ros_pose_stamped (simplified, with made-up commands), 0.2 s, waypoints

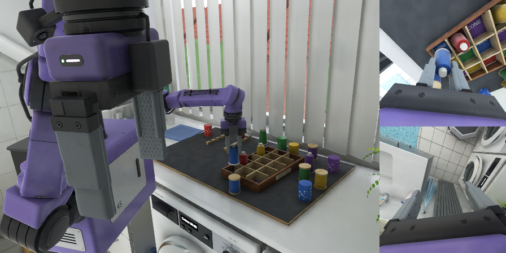R 403 -410 494, 0 0 -100, 0 100 0, 94. L 329 454 131, -1 0 -100, 97 24 -1, 32. Base. Camera 546 -631 622, -32 89 -33, 95 31 -7
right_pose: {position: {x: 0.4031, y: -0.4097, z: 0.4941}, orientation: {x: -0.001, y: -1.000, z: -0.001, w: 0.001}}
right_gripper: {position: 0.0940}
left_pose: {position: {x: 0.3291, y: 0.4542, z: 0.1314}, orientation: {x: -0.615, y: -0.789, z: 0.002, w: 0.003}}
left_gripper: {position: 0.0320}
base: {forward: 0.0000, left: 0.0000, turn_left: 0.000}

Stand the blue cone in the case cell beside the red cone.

right_pose: {position: {x: 0.4032, y: -0.4095, z: 0.4941}, orientation: {x: -0.001, y: -1.000, z: -0.001, w: 0.001}}
left_pose: {position: {x: 0.3287, y: 0.4552, z: 0.0953}, orientation: {x: -0.615, y: -0.789, z: 0.000, w: 0.001}}
left_gripper: {position: 0.0003}
